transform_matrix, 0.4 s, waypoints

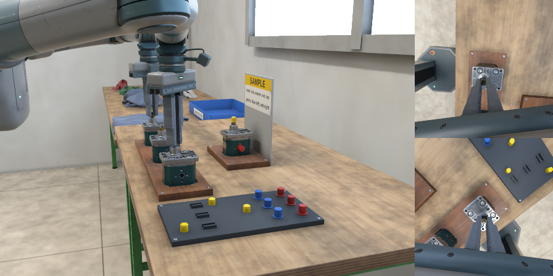R 486 -188 126, 0 1 -100, -75 -66 -1, 12. L 485 192 127, 0 0 -100, 97 23 0, 12. Base. Camera 310 -1114 368, 26 93 -25, 96 -27 -1
right matrix: 0.656 -0.755 0.002 0.486 -0.755 -0.656 0.007 -0.188 -0.004 -0.006 -1.000 0.126; gripper: 0.012
left matrix: -0.227 0.974 0.001 0.485 0.974 0.227 -0.003 0.192 -0.004 0.000 -1.000 0.127; gripper: 0.012
base: 0.000 0.000 0.000

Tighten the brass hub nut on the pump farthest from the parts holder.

right matrix: -0.361 -0.933 -0.001 0.486 -0.933 0.361 0.003 -0.188 -0.003 0.002 -1.000 0.126; gripper: 0.000
left matrix: 0.758 0.652 -0.003 0.486 0.652 -0.758 0.005 0.193 0.001 -0.006 -1.000 0.128; gripper: 0.000
